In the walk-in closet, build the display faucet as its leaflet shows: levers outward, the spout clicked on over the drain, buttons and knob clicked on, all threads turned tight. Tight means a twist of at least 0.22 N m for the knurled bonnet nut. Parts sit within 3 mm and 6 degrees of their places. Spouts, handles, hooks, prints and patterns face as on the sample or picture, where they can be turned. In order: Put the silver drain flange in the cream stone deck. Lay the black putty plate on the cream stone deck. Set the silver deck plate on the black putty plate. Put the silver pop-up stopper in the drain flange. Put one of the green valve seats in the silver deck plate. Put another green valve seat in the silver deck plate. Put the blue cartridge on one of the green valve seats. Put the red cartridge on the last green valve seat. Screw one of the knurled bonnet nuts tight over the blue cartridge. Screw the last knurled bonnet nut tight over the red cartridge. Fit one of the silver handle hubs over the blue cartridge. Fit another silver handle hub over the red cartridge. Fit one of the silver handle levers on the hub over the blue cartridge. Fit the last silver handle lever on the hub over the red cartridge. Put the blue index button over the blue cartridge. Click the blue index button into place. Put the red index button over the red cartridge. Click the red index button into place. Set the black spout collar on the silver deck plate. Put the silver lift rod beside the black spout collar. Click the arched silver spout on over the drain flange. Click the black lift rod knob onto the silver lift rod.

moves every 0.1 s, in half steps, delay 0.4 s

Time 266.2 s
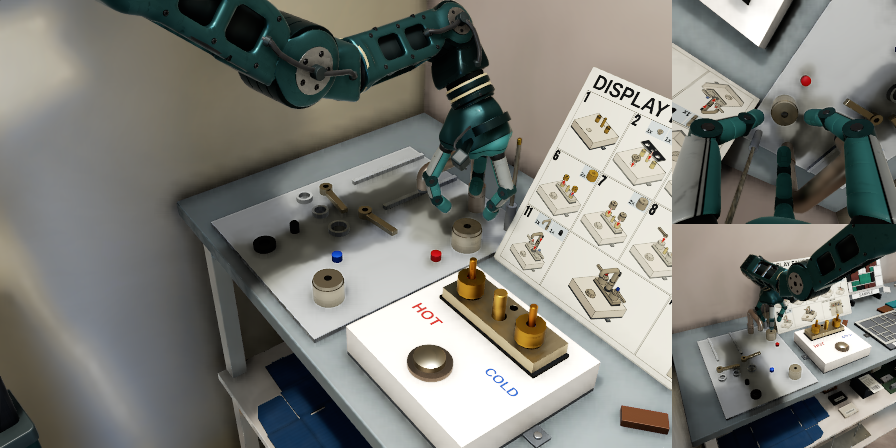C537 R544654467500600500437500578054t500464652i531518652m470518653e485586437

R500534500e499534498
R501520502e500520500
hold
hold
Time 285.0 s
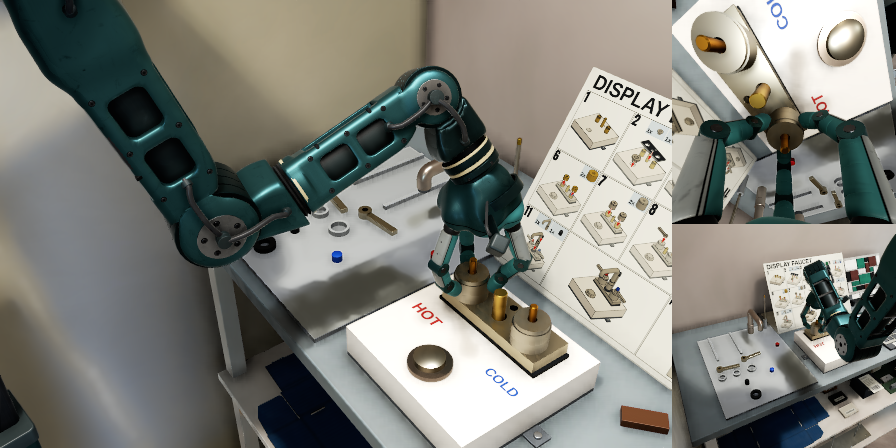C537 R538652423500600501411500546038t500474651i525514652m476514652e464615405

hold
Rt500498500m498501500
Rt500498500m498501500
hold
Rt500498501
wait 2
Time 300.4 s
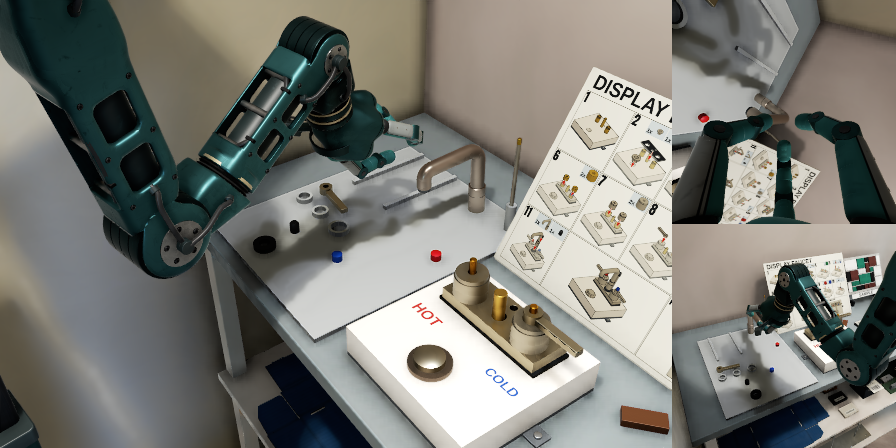C537 R516634477558556560554419523032t500475652i521512652m479512652e450618405

R447546568521544577500
R451558561510548574500
R457566552500550569500
R470564539482546560500
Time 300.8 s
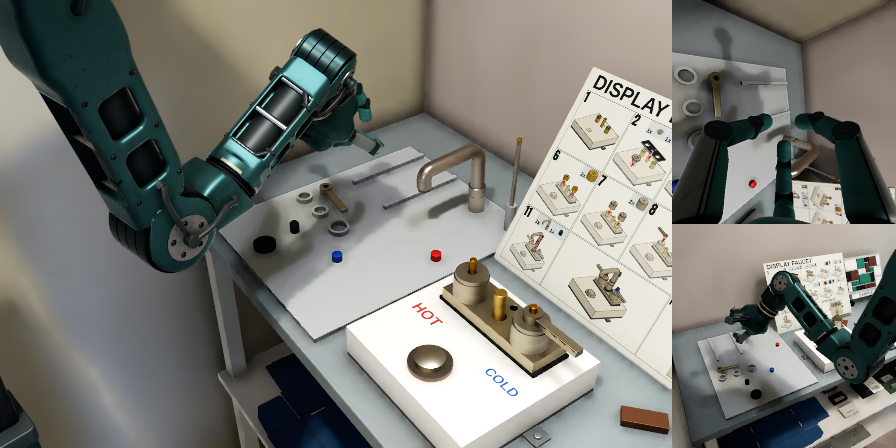C537 R504639492544564563588455484032t500475652i521512652m479512652e451617407

R483558528466540553500
R493552522451536546500
R498552516444532542500
R500548512445528533500
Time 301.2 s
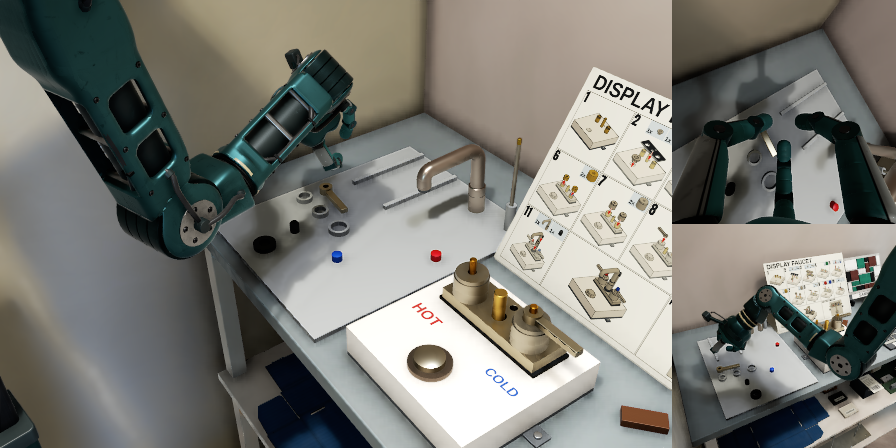C537 R493651503528580553588501452032t500475652i521512652m479512652e452616411

R500544507454522525500
R499528503472514516500
hold
hold
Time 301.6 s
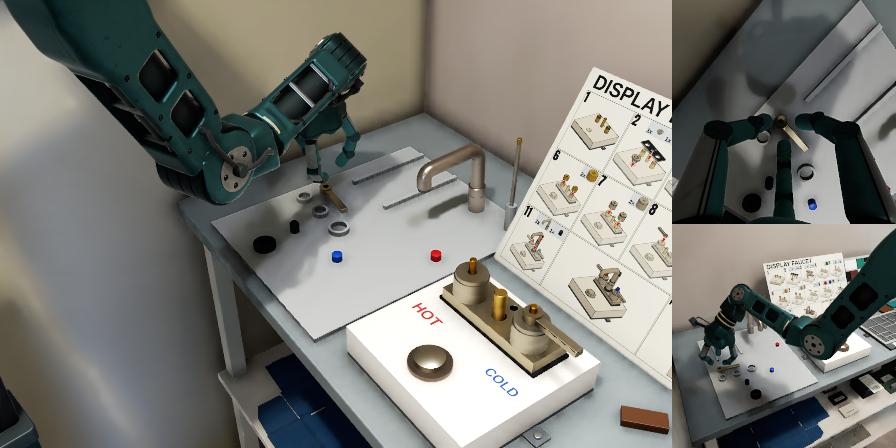C537 R491662506508598517571506430032t500475652i521512652m479512652e461610426

hold
hold
hold
R500514500
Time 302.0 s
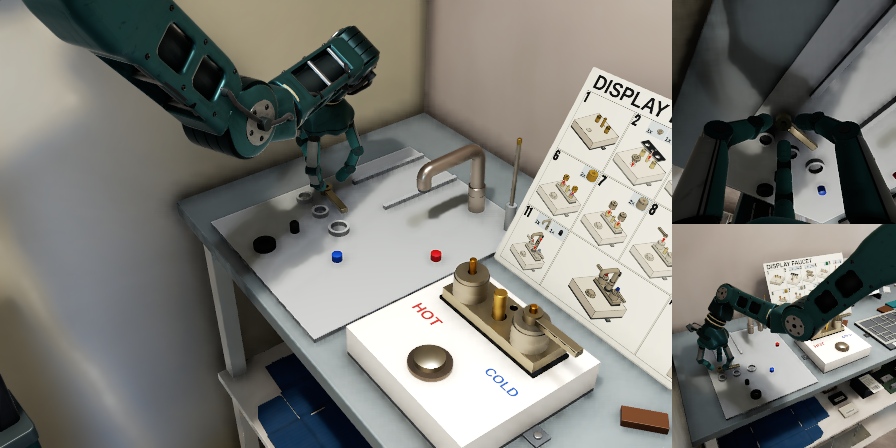C537 R491667506499600499565500424032t500475652i521512652m479512652e467602437

R500522500
R500526500
R501522502501500497500
R500516500
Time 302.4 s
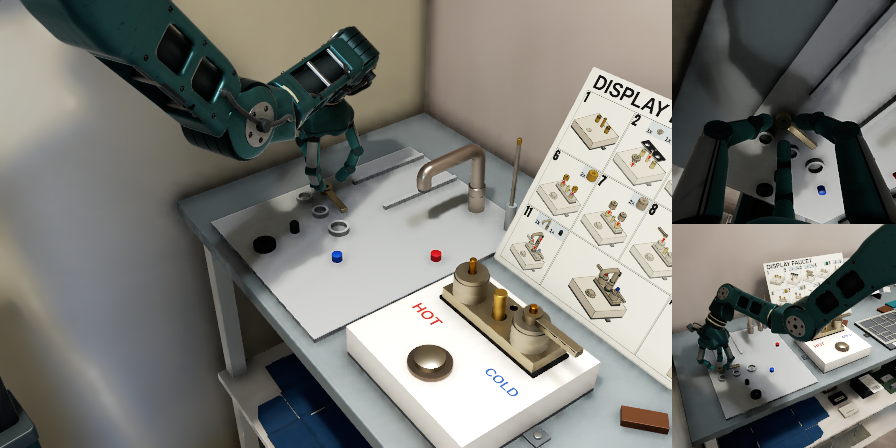C537 R491667506500600500565500424032t500475652i521512652m479512652e467603437

hold
hold
Rt500502500i498499500m501499500
Rt500505500i496498500m503498500
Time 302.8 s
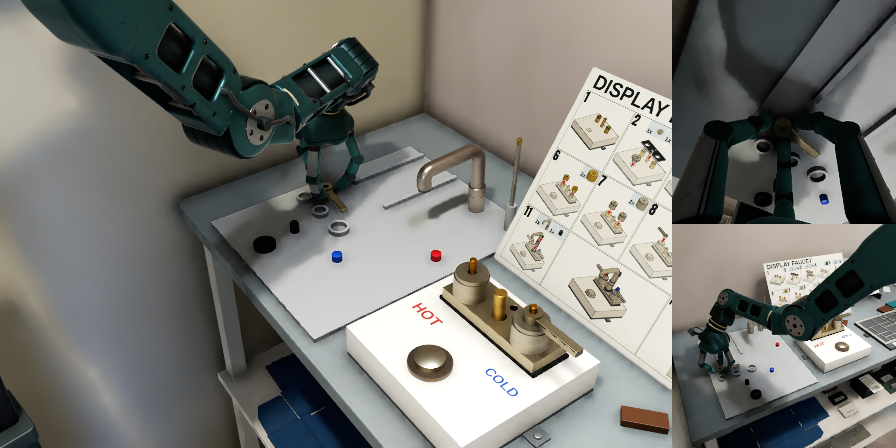C537 R491671506501600500565499424032t500475652i521512652m479512652e467602438

hold
Rt500505500i496498500m503498500
Rt500505500i496498500m504498500
Rt500505500i496498500
Rt500505500i496498500m504498500
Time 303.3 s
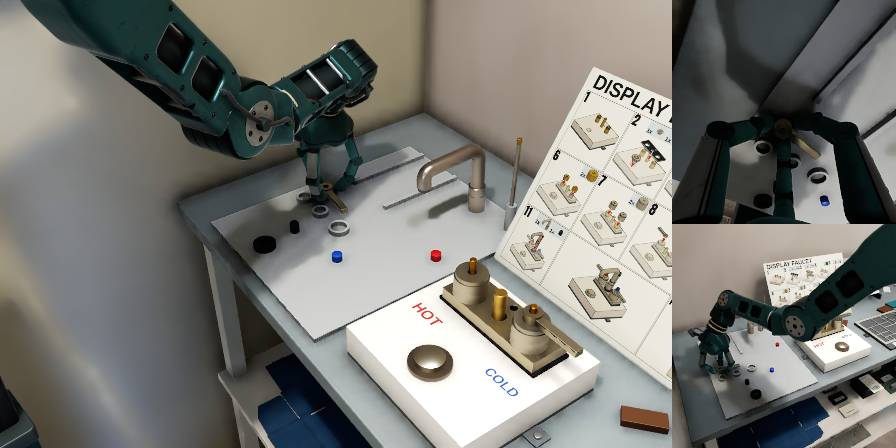C537 R491671506501600500565499424027t500478652i519511652m481511652e467602437

Rt500504498i494497497m505497498
Rt500513493i482490489m517490490
Rt500521487i472484480m527485481
Rt500524485i470483477m529483478
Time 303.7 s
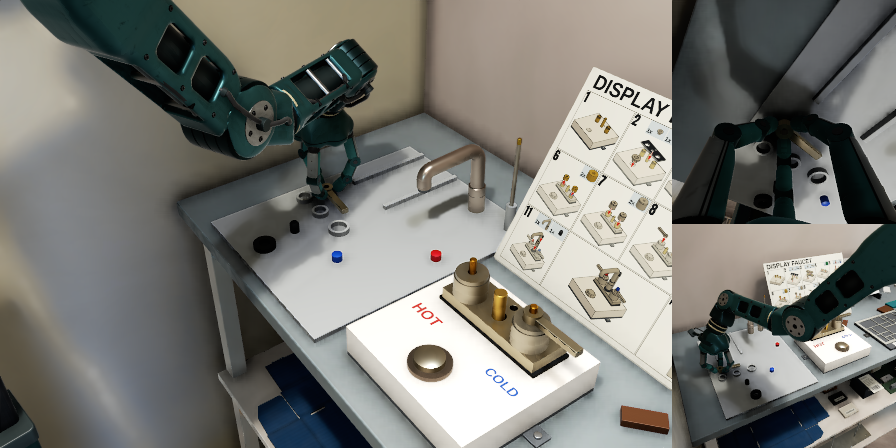C537 R491671506501600500565499424019t500483653i515509653m484510652e467602437

Rt500523486m528484479
Rt500522487m527485480
hold
hold
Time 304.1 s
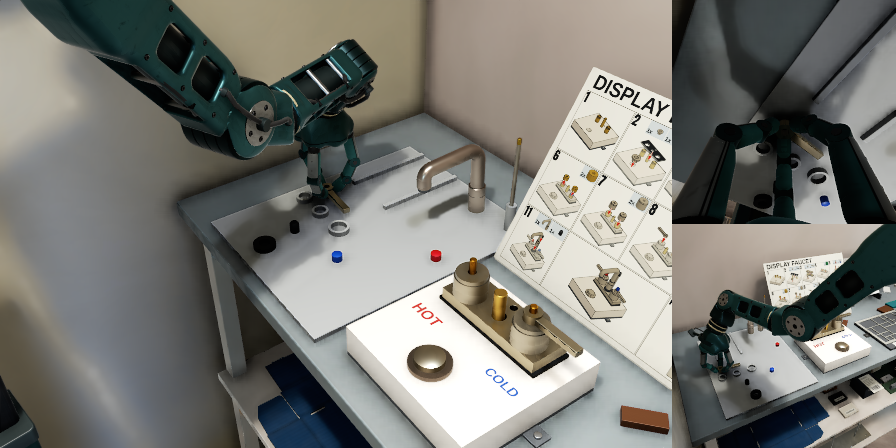C537 R491671506501600500565499424015t500486651i514508652m486508651e467602437

R500494500500498500500
R503486498501492497500
R511482491503468491500
R517482482505446485500
R519484478506434480500
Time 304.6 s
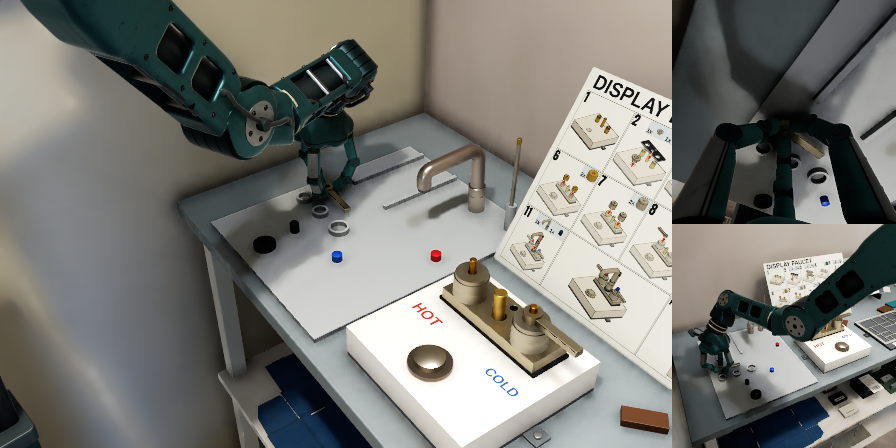C537 R491671506501600500565499424014t500486651i514508652m486508651e467602437

R522486476505432478500
R525490472504430476500
R527492468505432475500
R530496461504434473500
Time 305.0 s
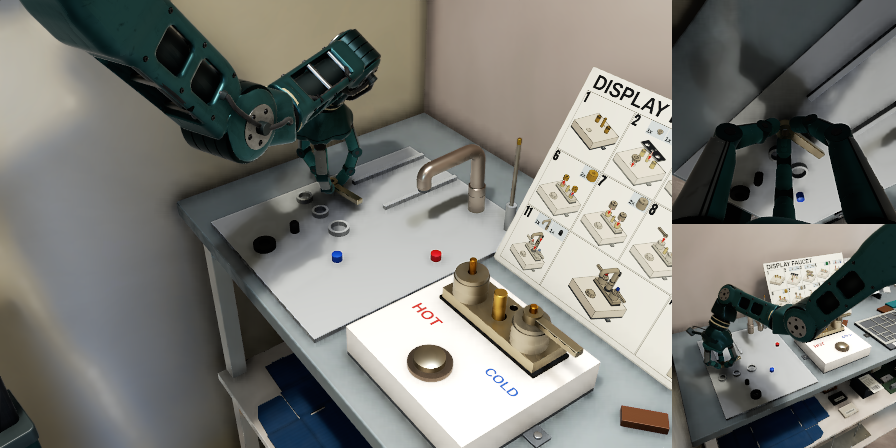C537 R493667503508600503582495443014t500486651i514508652m486508651e467603436

R534498457502434470500i470482476m527486481
R533502452501436468500
R531504449498440468500
R530504447496442469500t500521487m527486481
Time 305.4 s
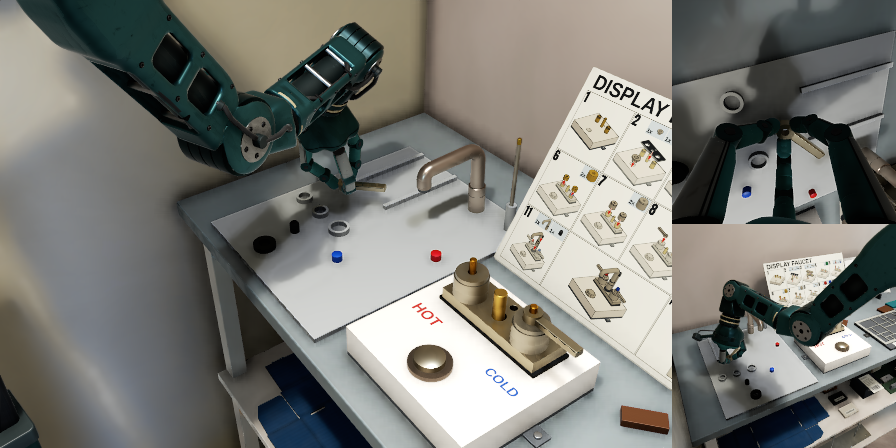C537 R498665498521597515597481487014t500486651i514508652m486508651e466605433

R527504446496442472500m527486481
R521504448495442474500m527486481
R519502449494444476500m527486481
R515500454490444478500m527486481
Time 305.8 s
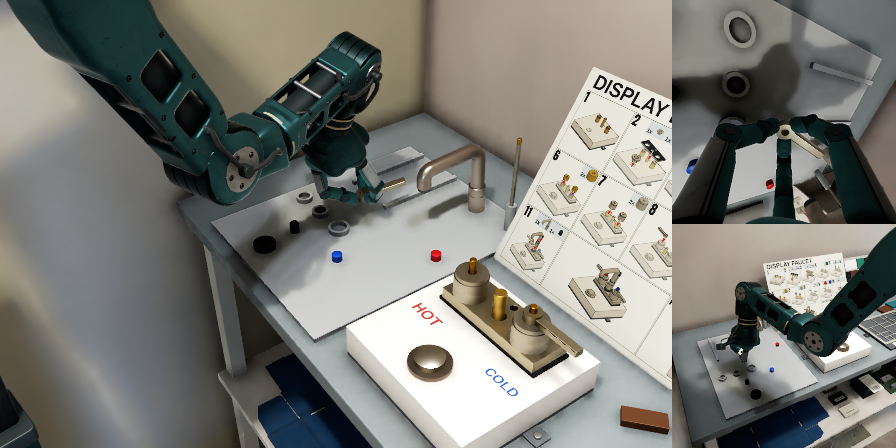C537 R506664488532591527587460529014t500486651i514508652m486508651e463610426

R514498455490444480500m527486481
R512496459487444484500m527486481
R513494461486446485500m527486481
R514490462482446488500m527486481
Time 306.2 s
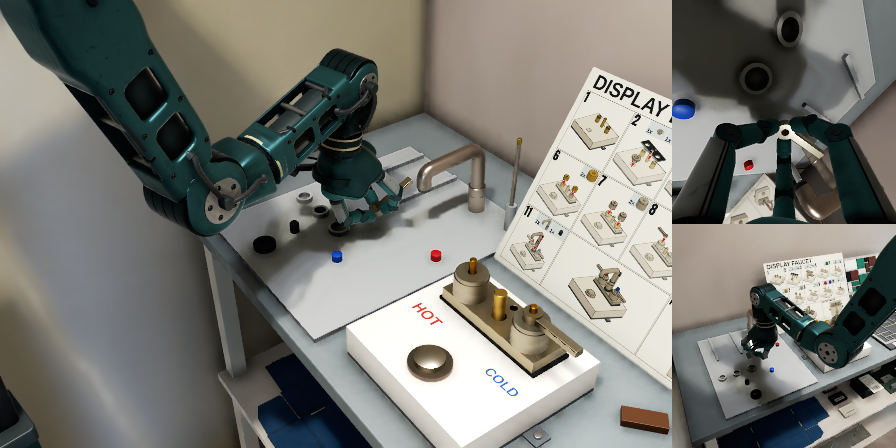C537 R510664477535586538560449561014t500486651i514508652m486508651e459614417

R516486463481446489500m527487481
R520480461480446491500m527487481
R523476461478448493500m527487481
R528468458477450494500m527487481
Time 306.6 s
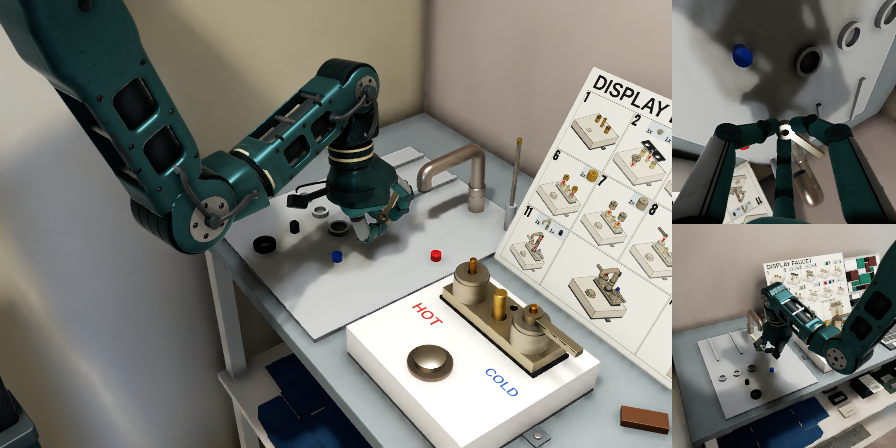C537 R513663469528586543526450583014t500486651i514508652m486508651e456615412

R531462456474452493500m528487481
R538456452472456494500t501521488m528487481
R542450447470460494500t501521488m528487481
R547444441469462496500t501521488m528487481
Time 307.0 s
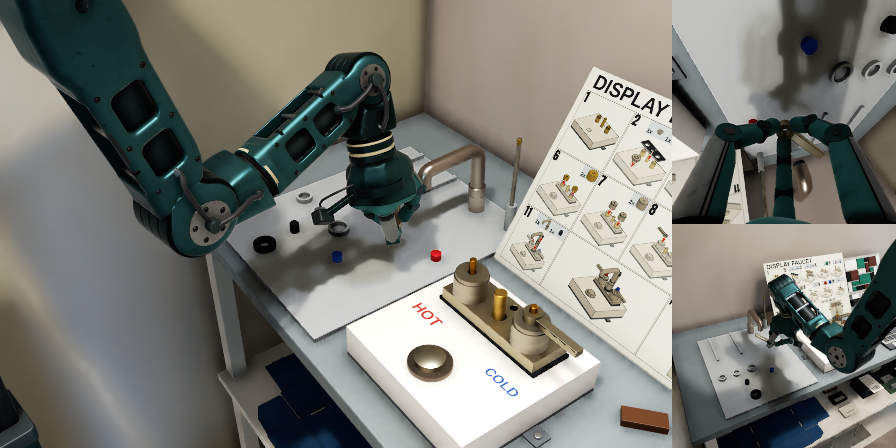C537 R517658461518590539490462592014t500486651i514508652m486508651e457616411

R549442432467464497500t501521488m528487481
R551448424468468502500m528487481
R550460415470470505500m528487481
R541482413476470511500m528487481
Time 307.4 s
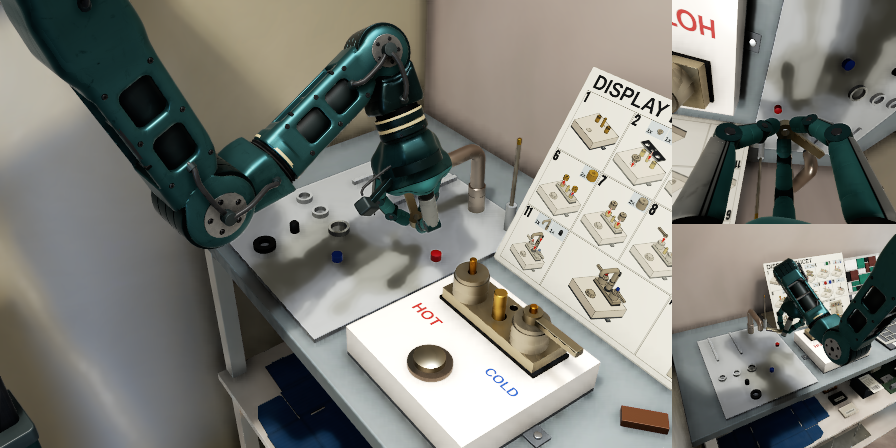C537 R524648450512596525461482590014t500486651i514508652m486508651e462614413

R533500419482472512500m528487481
R521512441489480509500i469482475m528487481
R511514466494488506500m528488481
R504512488t501521488m528488482
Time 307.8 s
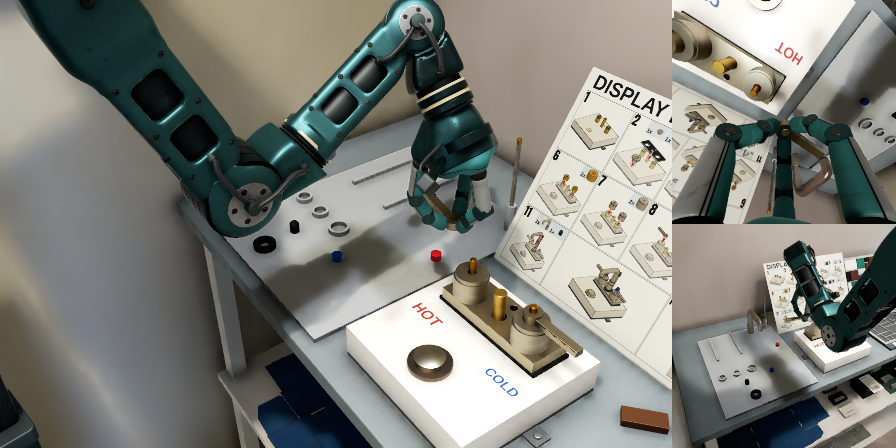C537 R534638433506600506441499581014t500486651i514508652m486508651e469611414

Rt501521488i470482476m528488481
Rt501521488i470482476m528488481
Rt501521488m528488482
Rt501521488m528488482
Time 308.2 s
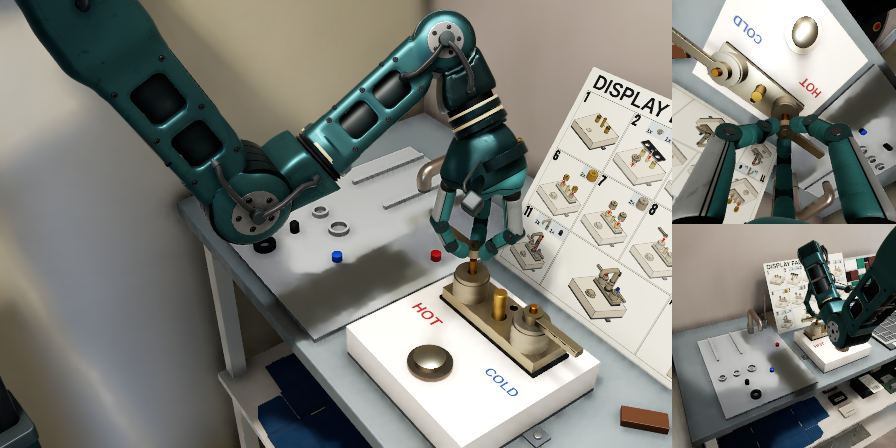C537 R538640422499600500431499573014t500486651i514508652m486508651e472611410

Rt501521487i469482475m528488481
Rt501521487m528488481
Rt501521488m528488482
Rt501521488i470482476m528488482
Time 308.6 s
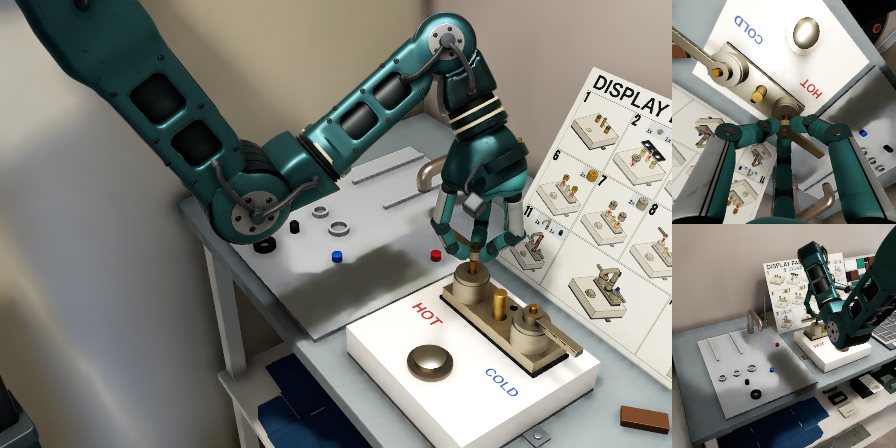C537 R538640422499600499431500573014t500486651i514508652m486508651e472611410

R498506501t501521488i470482476m528488482
R497508502t501521488m528488482
R498508501t501521488i469482475m528488481
Rt501521488m528488481
Rt501521488m528488481
Rt501521488m528488482
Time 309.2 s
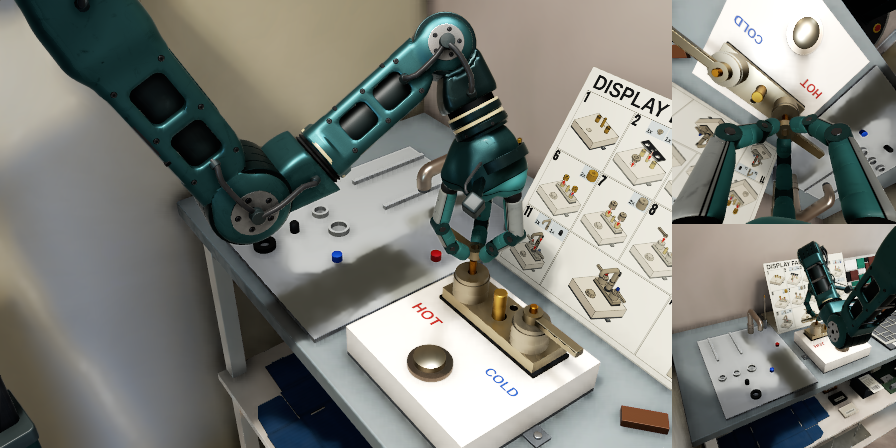C537 R538640422499600499432500573014t500486651i514508652m486508651e472611410

Rt501521488m528488482
Rt501521488m528488482
Rt501521488m528488482
Rt501521488m528489482
Rt501521488m528489482
Rt501521488m528489482
R499504503t501521488m528489482
R499506503t501520488m528489482
R500506500t501520488m528489482
R500508500t501520488m528489482
R500512500t501520488m528489482
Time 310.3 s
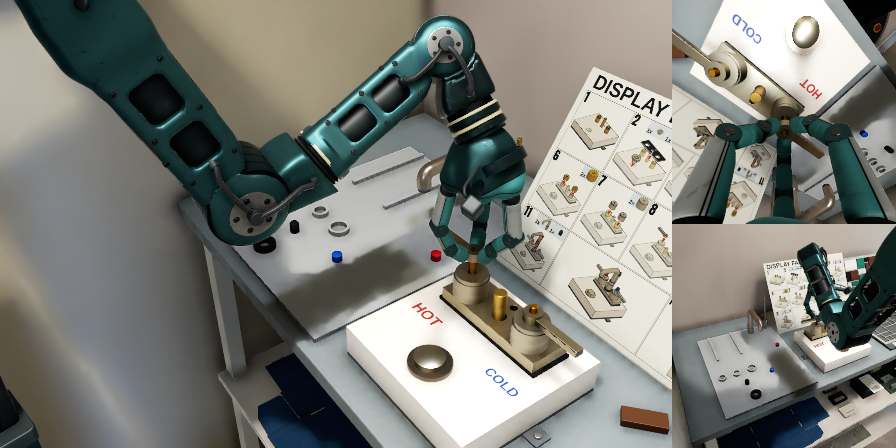C537 R538641423499600499432500573014t500486651i514508652m486508651e472611410

R500514500t501520488m528489482
R500516500t501520488m528489482
R500518500t501520488m528489482
R500520500t501520488m528489482
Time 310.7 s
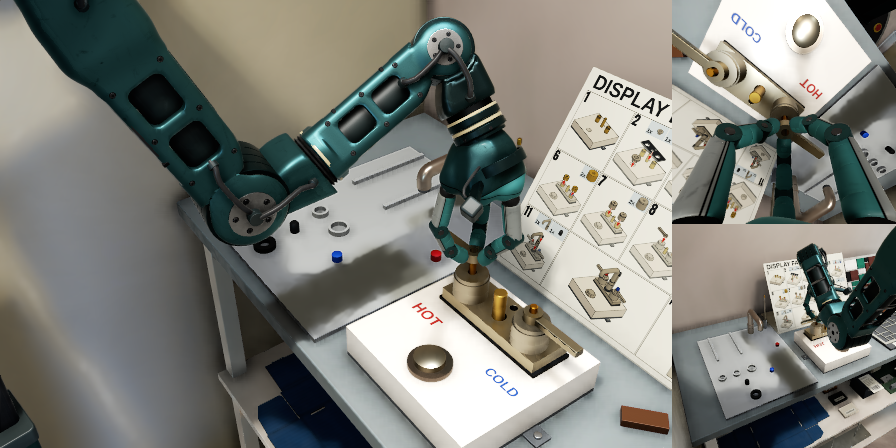C537 R538642423499600499432500573014t500486651i514508652m486508651e471611410

R500522500t501520488m528489482
R500522500t501520488m528489482
R500522500t501520488m528489482
R500522500t501520488m528489482
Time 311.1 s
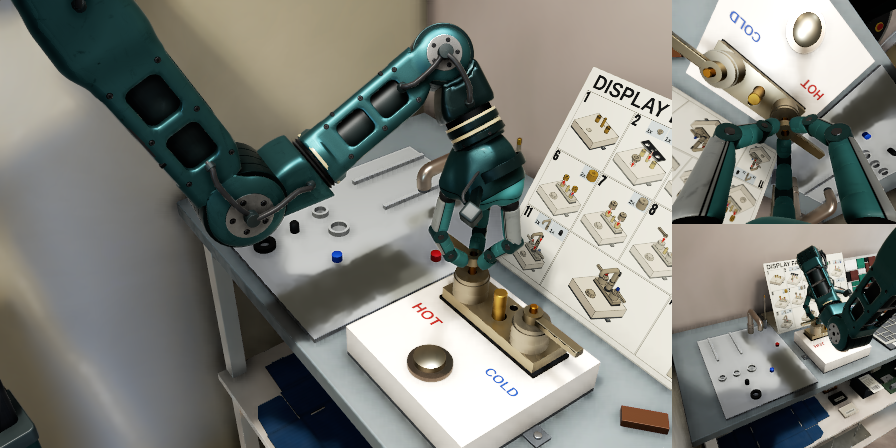C537 R538643423500600499432500573014t500486651i514508652m486508651e471611410

R500522500t501520489m528489482
R500522500t501520489m528489482
R500522500t501520489m528489482
R500524500t501520489m528489483
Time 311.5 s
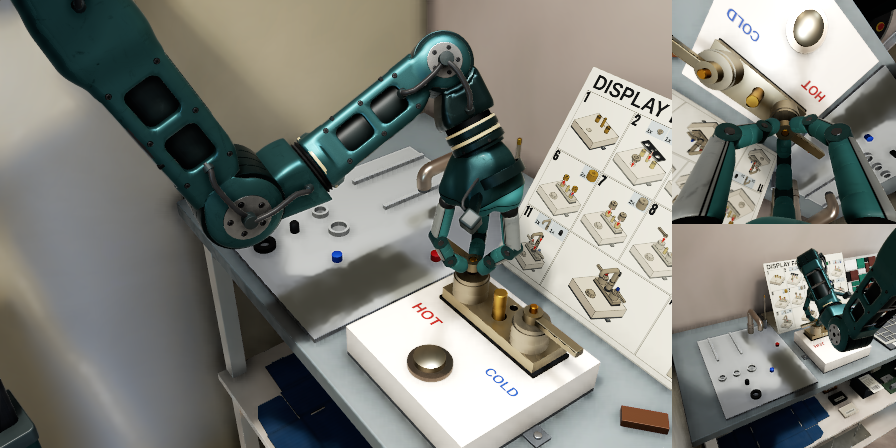C537 R538646423499600499431500573014t500486651i514508652m486508651e470612409

R500528500t501520489m528489483
R503504501t500522487i471483479m527484480
hold
hold
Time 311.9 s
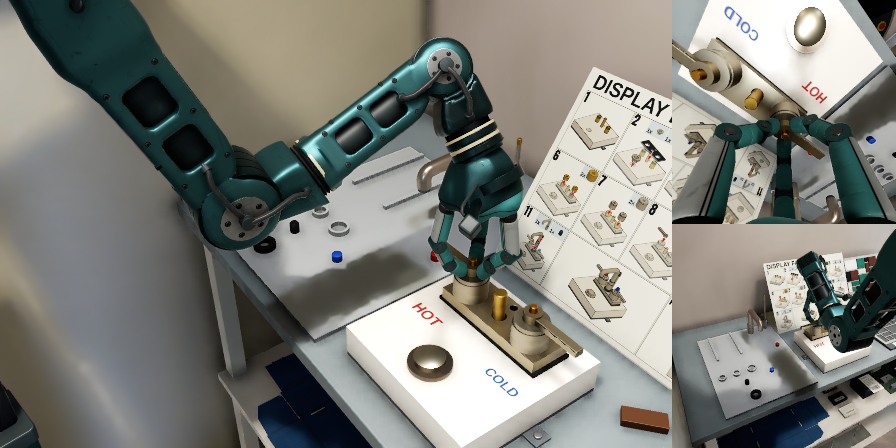C537 R538647423500600500432500573014t500486651i514508651m486508651e470612409

hold
hold
hold
R500506500t500516491i478487486m520489487
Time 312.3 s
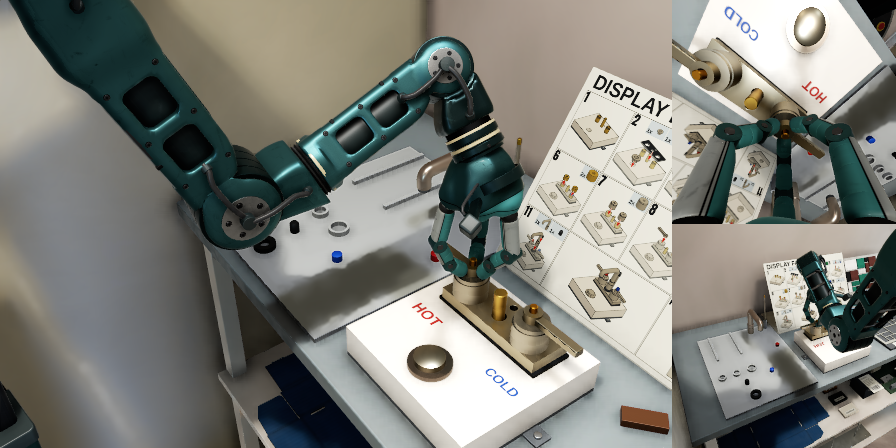C537 R538647423499600499431500573014t500486651i514508651m487508651e470612409

R498504501t500505498i493496497m506496497
Rt500499500i501500500m499500500
Rt500499500
Rt500498500i501501500m499501500
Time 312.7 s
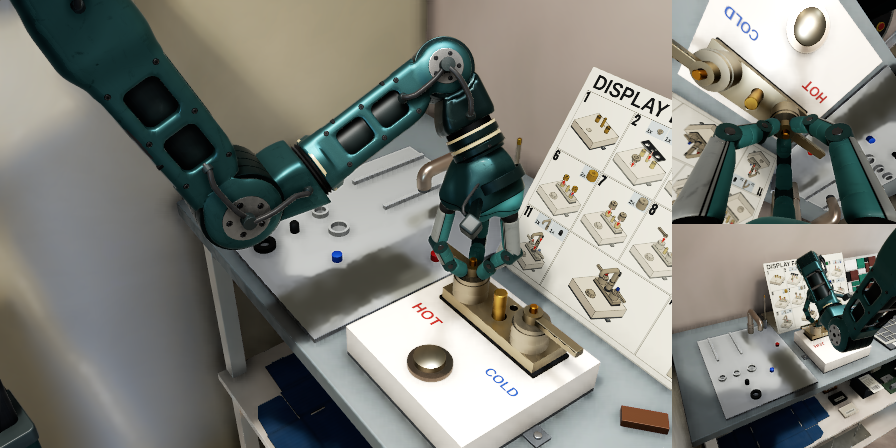C537 R538647423499600499432500573014t500486651i514508651m487508651e470612409

Rt500498500i502501500m499501500
Rt500497500i503501500m498501500
hold
Rm498501499
Rt500498500i502501501m498501500
hold
Ri502501501m501500501
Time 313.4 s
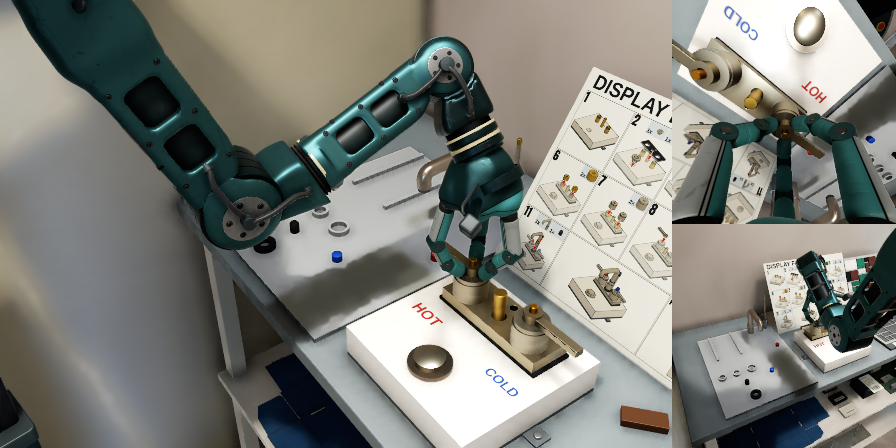C537 R538647423499600499432500573021t500482651i517510651m484510651e470612409

R500502500t500501500m501499500
Ri503502501
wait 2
R498484504t500498501i501501501m498501501
R490466511500498500500t500497501
R471462533501496494500t500497501
R451472556503496491500i499499500
R432486571505496490500
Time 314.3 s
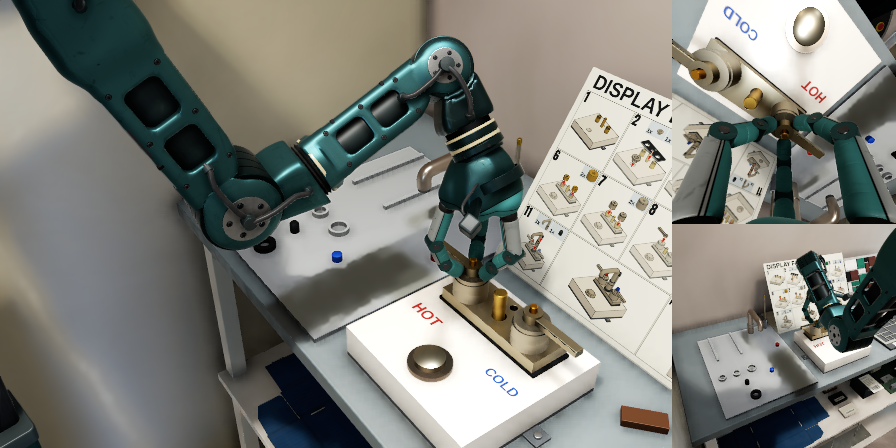C537 R538647423499600499432500573024t500481651i519511652m483510651e470612409

R422496577506494491500m500500501
R417508578506494494500
R418514575507494496500
R417524571504494499500
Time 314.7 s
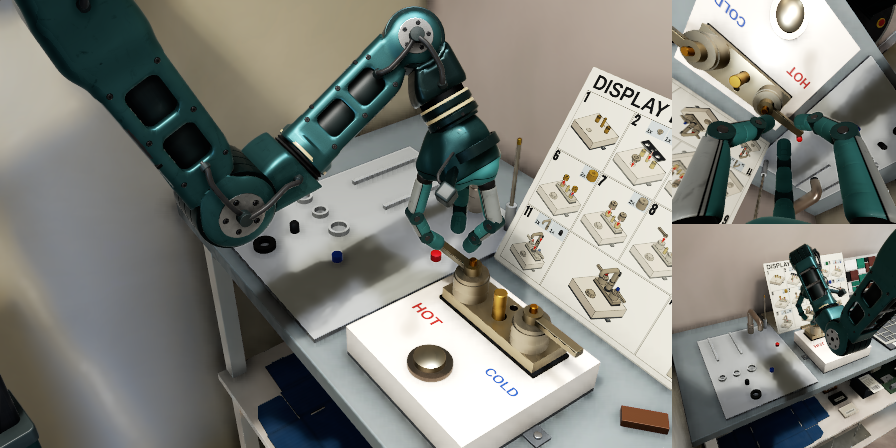C537 R531640431504600501430502571027t500478652i519511653m481511652e467613411

R418534565504494502500
R421554559504492502500
R430568550502494503500
R447584537497494507500
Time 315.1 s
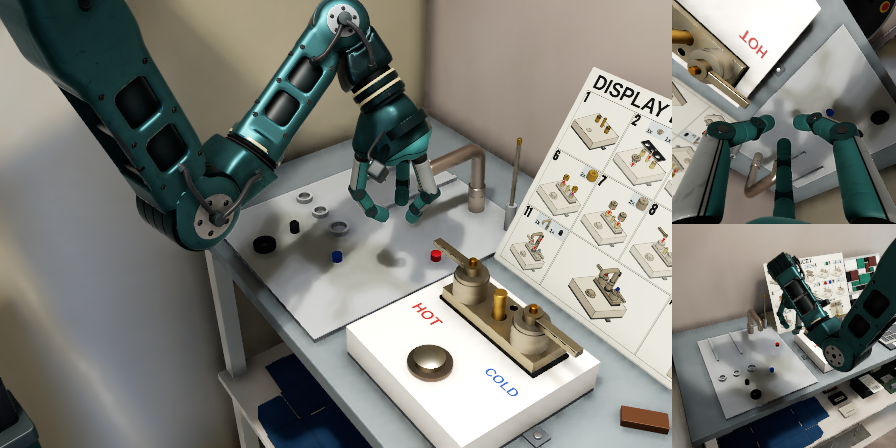C537 R514641447509600505427503568027t500478652i519511652m481511653e457615413

R465590527492494510500
R483582514490496511500
R494562506492498510500
R499534503
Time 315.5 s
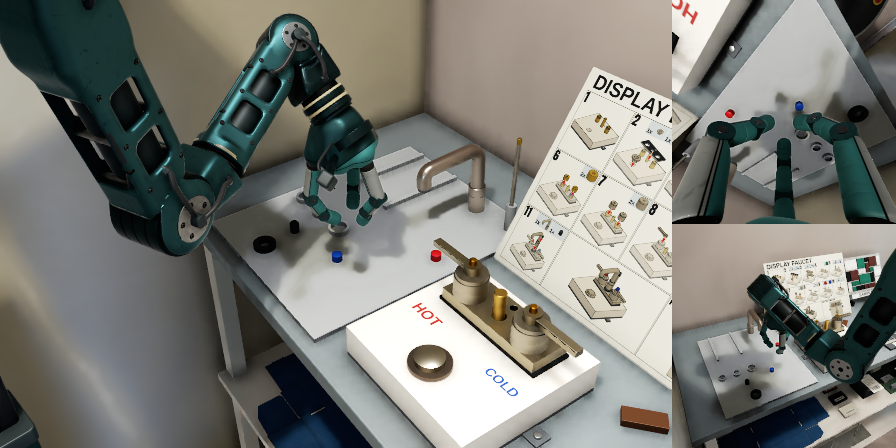C537 R499652458507600506424501565027t500478652i519511652m481511653e450616412

hold
hold
hold
hold
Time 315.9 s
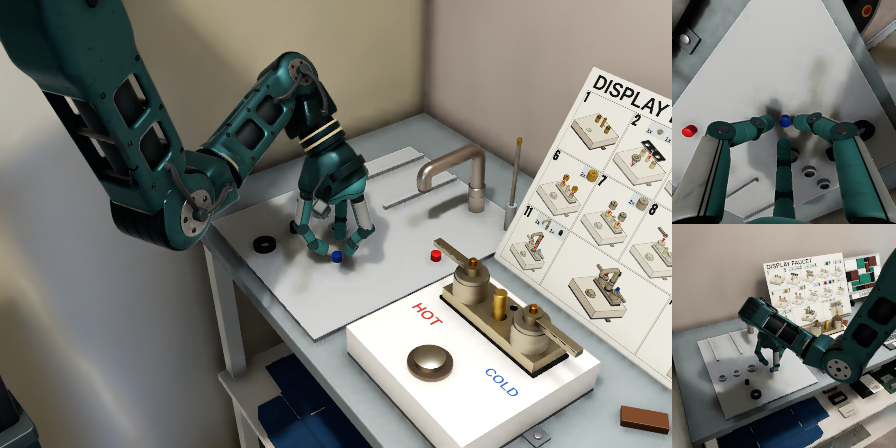C537 R495667460500600500423500563027t500478652i519511652m481511653e450616414

hold
R502512499
R500520500
R500524500
R501522502
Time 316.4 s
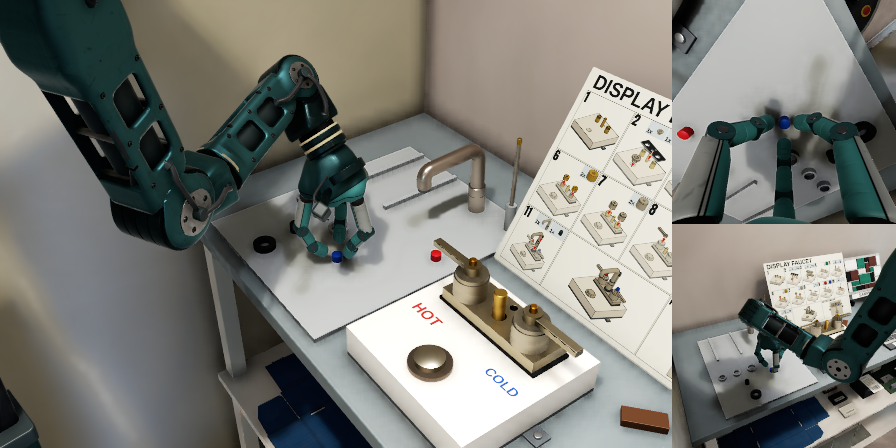C537 R495667460500600500422500563027t500478652i519511652m481511653e450616414

R501514502
hold
R500504500
Rt500504500i496498500m505497500
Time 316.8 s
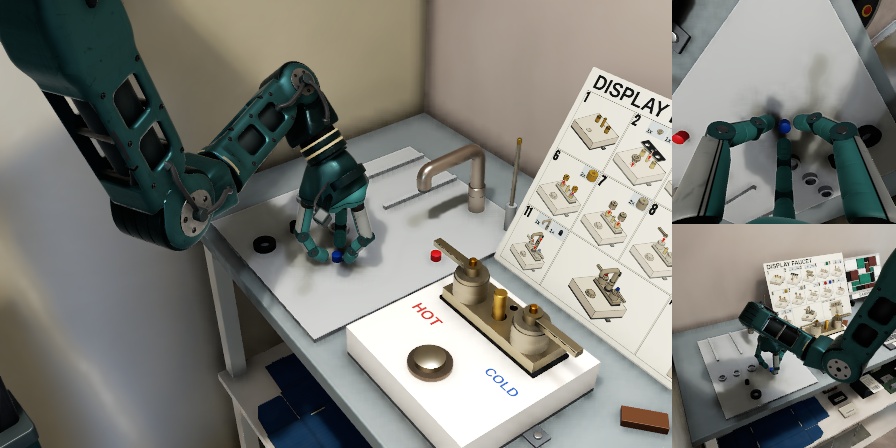C537 R495670460500600500422500563027t500478652i519511652m481511653e450616414

hold
Rt500505500i496498500
Rt500504500i496497500m505497500
Rt500504500i496498500m505497500
Rt500504500i496497500
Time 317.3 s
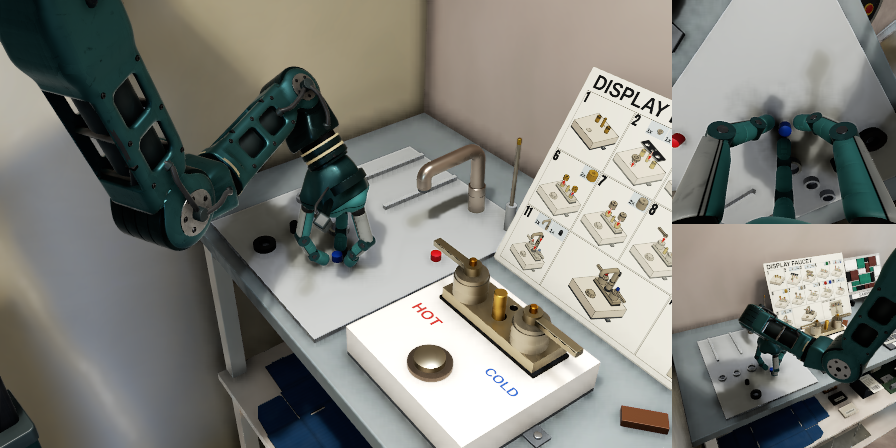C537 R495671461500600500422500563025t500479652i518511652m482510653e450616414

Rt500501500i498499499m502499499
Rt500505497i491495495m508495495
Rt500511494i485491491m515491490
Rt500515492i481489488m519489487
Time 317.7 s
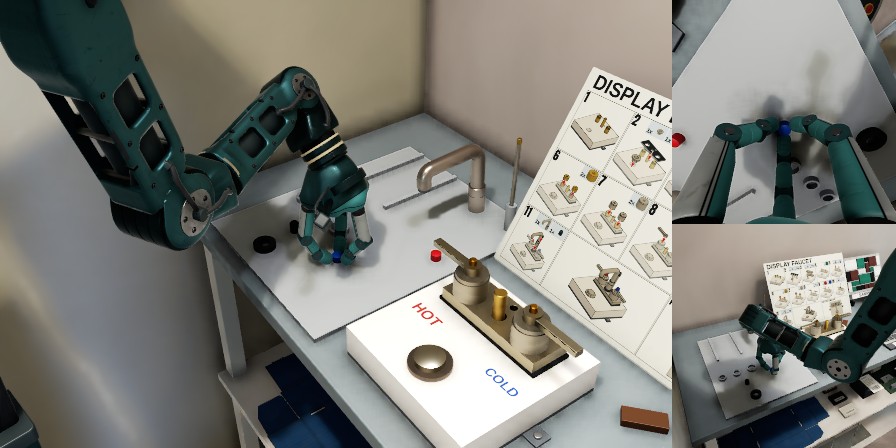C537 R495671461500600500422500563014t500484652i514508653m488507653e450616414

hold
Rm518490489
hold
hold
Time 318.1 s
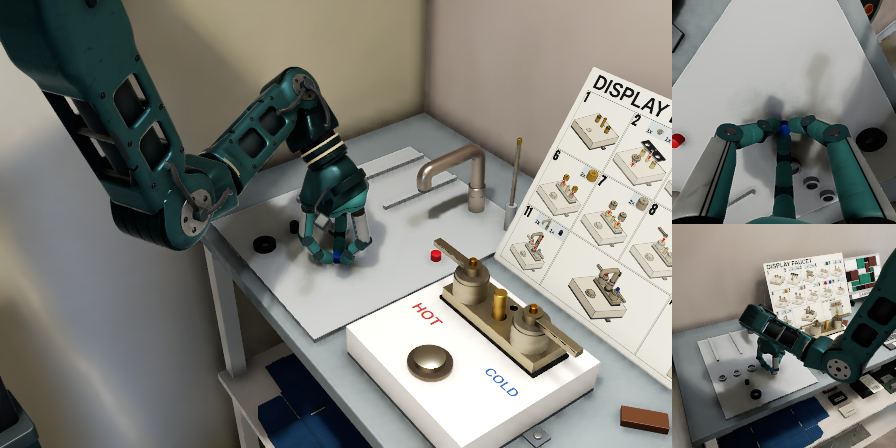C537 R495671461500600500422500563011t500486652i513507652m489506652e450616414

R502478499502500499500
R503452498504500495500
R511424491509504492500
R521410481512506490500
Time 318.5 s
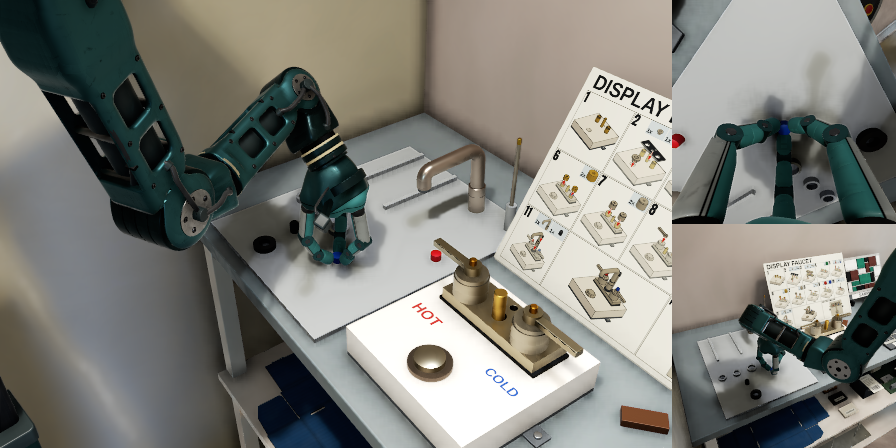C537 R495671461500600500422500563010t500486652i512507652m490506652e450616414

R540408469509506492500
R556418458501506494500
R572432449496508498500
R579446441496508501500
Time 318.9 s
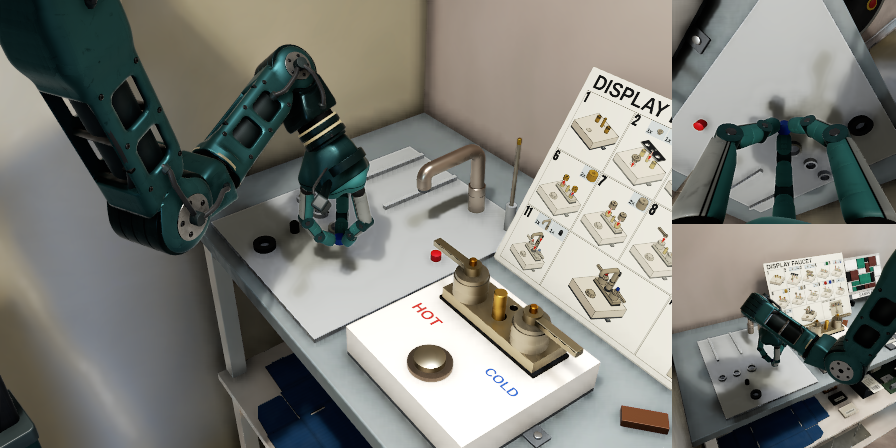C537 R497660460504600505423500564010t500486652i512507652m490506652e449616412

R581462433496508501500
R583472426494508499500
R581482423494508499500i482489489m516490490
R580488421494508502500
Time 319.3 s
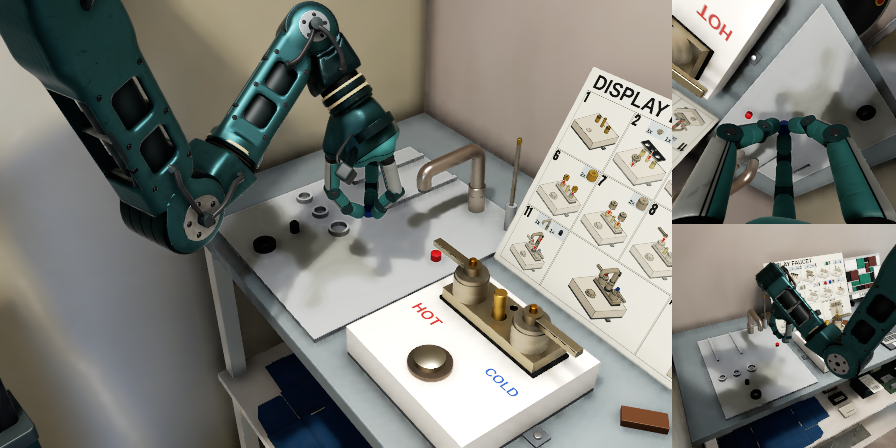C537 R509643451508600506427502568010t500486652i512507652m490506652e453616412

R578494418493508504500
R577496416494508506500
R573500414495506508500
R571504411495506508500
